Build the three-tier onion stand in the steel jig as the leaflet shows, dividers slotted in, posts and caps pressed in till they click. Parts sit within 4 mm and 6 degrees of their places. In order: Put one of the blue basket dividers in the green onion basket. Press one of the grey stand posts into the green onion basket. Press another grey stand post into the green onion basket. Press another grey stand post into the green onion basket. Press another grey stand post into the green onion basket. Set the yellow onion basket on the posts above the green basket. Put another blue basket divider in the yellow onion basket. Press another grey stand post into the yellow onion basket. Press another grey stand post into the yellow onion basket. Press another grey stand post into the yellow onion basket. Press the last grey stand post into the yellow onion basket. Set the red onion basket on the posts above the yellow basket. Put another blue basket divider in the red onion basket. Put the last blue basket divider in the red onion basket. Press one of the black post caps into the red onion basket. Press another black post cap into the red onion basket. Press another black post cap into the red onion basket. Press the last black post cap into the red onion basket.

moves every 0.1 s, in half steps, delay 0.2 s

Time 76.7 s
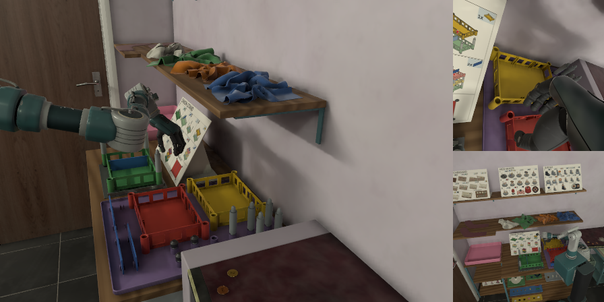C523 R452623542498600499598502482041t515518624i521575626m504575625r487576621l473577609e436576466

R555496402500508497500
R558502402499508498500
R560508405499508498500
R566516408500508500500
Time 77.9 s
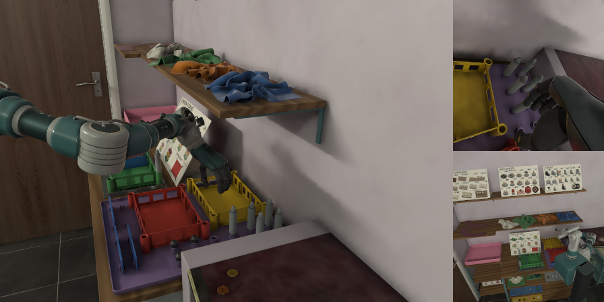C523 R495631487499600499594501466041t514518624i521575626m504575626r487576621l473577609e435570421

R539520463500504497500
R520512483
hold
hold
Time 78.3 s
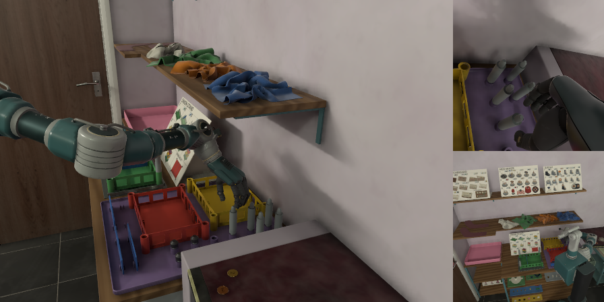C523 R506636477500600500593500463041t514518624i521575626m504575626r487576621l473577609e434571419

R497498500
hold
hold
R497514500t501503501i500497500m500497500r500498500l500498500
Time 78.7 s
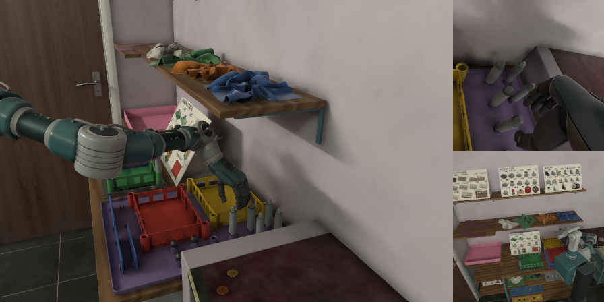C523 R507636477500600500593500463041t514518624i521575626m504575626r487576621l473577609e434572420

R497532500t501505501i500495500m500495500r500495500l500496500e501504507
R497548500i500495500m500495500
R497552500500500500500t500505500i500495500m500495500r500495500l500496500
R496550501t500506500i500494500m500495500r500496500l500496500
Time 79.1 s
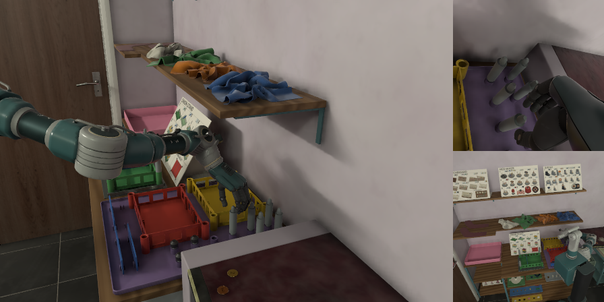C523 R507641477500600500593500463035t515522625i521571626m504572626r487572621l473575609e434572420

R497536500t500506500i500494500m500495500r500496500l500496500
R497518500t500506500i500494500m500494500r500496500l500495500
Rt500505500i500494500m500494500r500496500l500495500
Rt500501500i500499500m500494500r500496500l500495500
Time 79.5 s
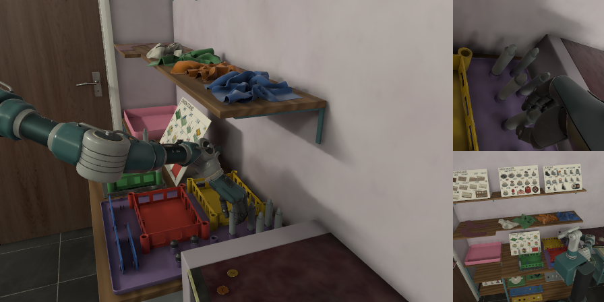C523 R507650477500600500593500463022t515528625i521564626m504566626r487567621l473570609e434575422

Rm500494499r500496500l500495500
Rt500500499m500494499r500496500l500494500
R497496500t500510497i499494498m500499499r500492500l500492500
R497478500t501516496i499492498m500499499
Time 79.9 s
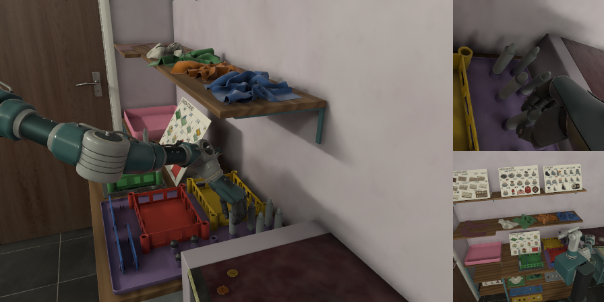C523 R507650477500600500593500463018t515528625i521563626m504560626r487562621l472564609e434576423

R497456500t500512497i500494499m500500499
R497442500t501512497i500493498m500497498
R496444498t501512497i500491497m500496498
R497464500t501513497i499490497m501495498
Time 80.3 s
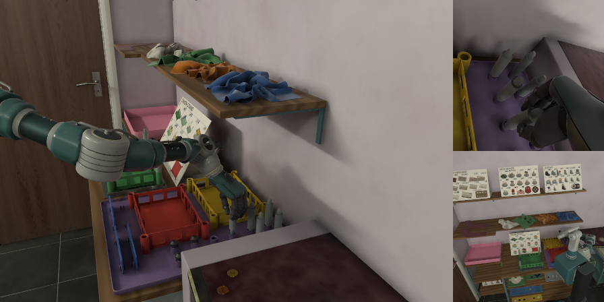C523 R507645477500600500593500463016t515531624i521563626m504561626r487555621l472557609e434574422

hold
Rt501514496
hold
R493496501t502515495i499490497
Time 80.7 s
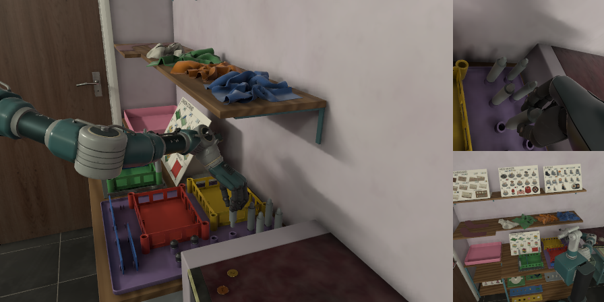C523 R507639477500600500593500463016t515531625i521562626m504561625r487555621l472557609e434572420

R478488506500496500500m500495498
R460478511500490500500
R433468521500484500500i500489496
R413462531500478500500t502515495
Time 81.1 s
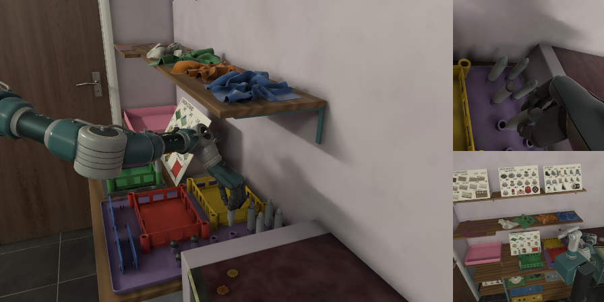C523 R505638478500600500594500465015t515531624i521563626m504561625r487555621l472557609e434572419

R401462536500474500500t502517495i499488496m500494498
R397464540501472502500e491480471
R395470544501470502500e494482481
R396472548501468502500
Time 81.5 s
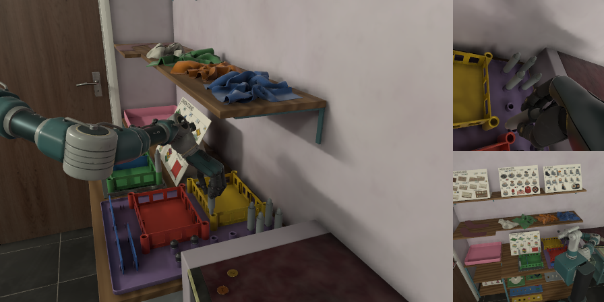C523 R487631484500600500598500480015t515531624i521562626m504561625r487555621l472557609e432569412

R397480550500466500500
R397484553500466500500
R397490555501464502500
R400492558501464502500
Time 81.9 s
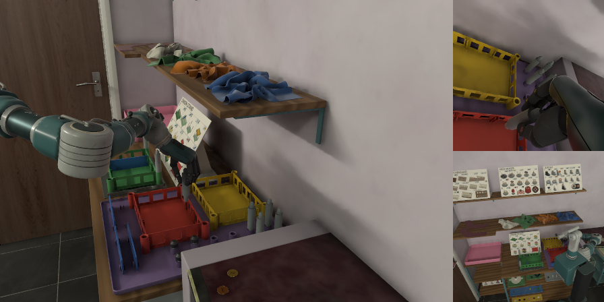C523 R467626493500600501600500502015t515531624i521562626m504560625r487555621l472557609e431566410

R401496560501464502500
R400500561500464500500e513514536
R401502563500464500500e514516543
R402504564500466500500e515522551
